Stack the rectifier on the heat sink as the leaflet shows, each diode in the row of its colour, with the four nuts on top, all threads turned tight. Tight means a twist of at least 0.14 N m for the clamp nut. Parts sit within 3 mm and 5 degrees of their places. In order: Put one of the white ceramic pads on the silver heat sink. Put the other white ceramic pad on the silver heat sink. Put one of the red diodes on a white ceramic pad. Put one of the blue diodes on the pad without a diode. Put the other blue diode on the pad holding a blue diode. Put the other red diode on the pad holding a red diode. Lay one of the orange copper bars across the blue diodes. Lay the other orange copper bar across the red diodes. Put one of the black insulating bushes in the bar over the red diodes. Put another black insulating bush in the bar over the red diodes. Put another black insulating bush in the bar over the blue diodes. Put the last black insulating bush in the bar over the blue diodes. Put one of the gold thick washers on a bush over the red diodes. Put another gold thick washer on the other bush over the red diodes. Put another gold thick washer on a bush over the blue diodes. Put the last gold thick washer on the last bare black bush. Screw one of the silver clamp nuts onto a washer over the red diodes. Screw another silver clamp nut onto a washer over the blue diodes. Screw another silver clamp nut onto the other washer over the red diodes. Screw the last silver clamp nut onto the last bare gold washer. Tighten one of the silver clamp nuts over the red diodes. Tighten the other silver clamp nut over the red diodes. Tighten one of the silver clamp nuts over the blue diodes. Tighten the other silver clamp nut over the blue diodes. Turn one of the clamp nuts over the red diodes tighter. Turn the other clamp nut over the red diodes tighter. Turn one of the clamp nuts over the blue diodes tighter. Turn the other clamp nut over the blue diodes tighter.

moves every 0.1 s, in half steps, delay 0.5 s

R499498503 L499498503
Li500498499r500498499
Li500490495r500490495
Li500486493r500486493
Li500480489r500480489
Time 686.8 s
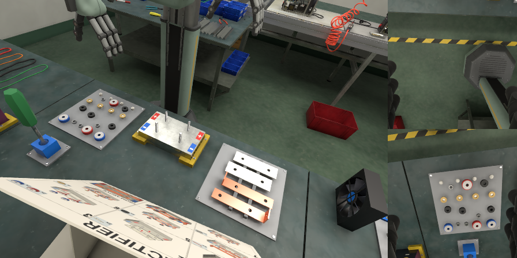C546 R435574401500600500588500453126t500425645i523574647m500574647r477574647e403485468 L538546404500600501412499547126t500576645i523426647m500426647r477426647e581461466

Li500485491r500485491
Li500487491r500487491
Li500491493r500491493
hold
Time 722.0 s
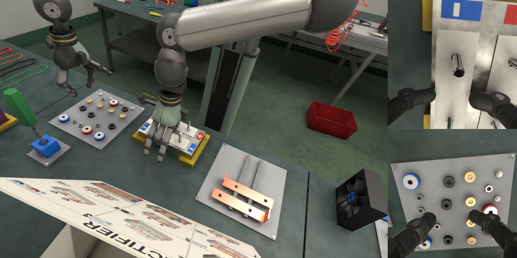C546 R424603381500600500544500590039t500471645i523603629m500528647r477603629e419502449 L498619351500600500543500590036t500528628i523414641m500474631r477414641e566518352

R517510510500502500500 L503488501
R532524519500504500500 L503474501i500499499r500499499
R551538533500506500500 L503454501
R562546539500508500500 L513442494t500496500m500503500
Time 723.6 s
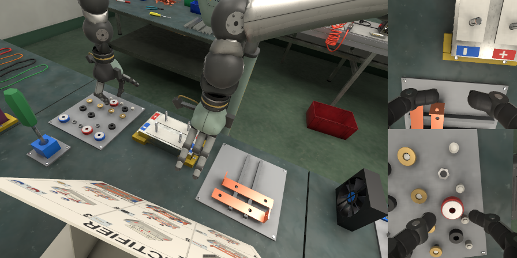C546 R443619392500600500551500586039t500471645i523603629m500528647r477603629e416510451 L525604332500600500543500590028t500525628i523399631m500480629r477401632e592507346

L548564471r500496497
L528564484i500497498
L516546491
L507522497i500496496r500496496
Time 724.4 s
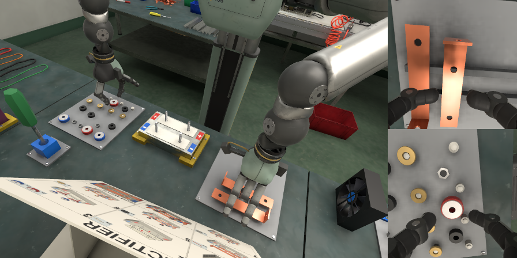C546 R443619392500600500551500586039t500471645i523603629m500528647r477603629e416510451 L553618313500600501544499590029t500525629i523402633m500478631r477402633e612514344

R501502502
R499504503
R499508503 Lr500497498
R501510502 Lr500495496
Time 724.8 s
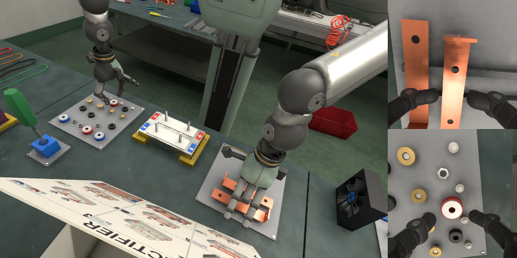C546 R443619392500600500551500586039t500471645i523603629m500528647r477603629e416510451 L554620312500600501544500590030t500525629i523398630m500478631r477401633e612515344

R501510502 Lr500496496
R501508502 Lr500497497
R501508502e500514496
R501510502e497520499 Lr500497498
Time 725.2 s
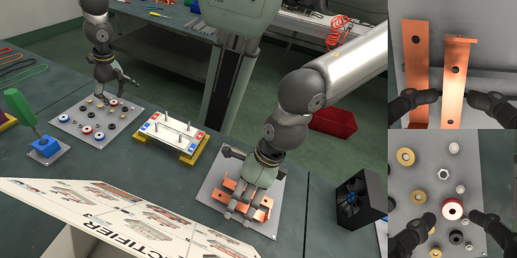C546 R443619392500600500551500586039t500471645i523603629m500528647r477603629e416510451 L553621312500600501544500590030t500525629i523398629m500478631r477402633e612515344

R501506502e496518502
Re499510498 Lr500497497
R501500502
Lr500499499
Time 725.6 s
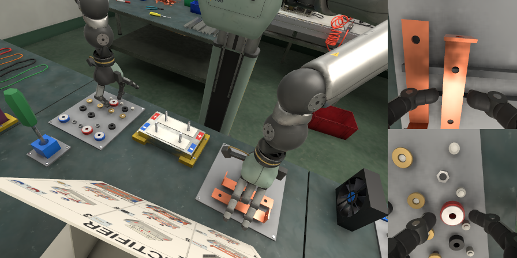C546 R443622392500600500551500586039t500471645i523603629m500528647r477603629e416512450 L553620312500600500544500590030t500525629i523398629m500478631r477400632e612515344

Rt500504500m500496500
Rt500505500m500495500
Rt500505500m500495500
Rt500505500m500495500
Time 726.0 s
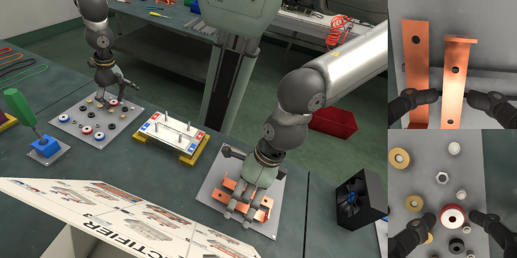C546 R443623392500600500551500586039t500471645i523603629m500528647r477603629e416515451 L553620312500600500544500590030t500525629i523398629m500478631r477398630e612515344

Rt500505500m500495500
Rt500502499m500496499
Rt500506498i500496504m500490496r500496504
Rt500510497i500494505m500484494r500494505
Rt500510496i500494505m500484494r500494505
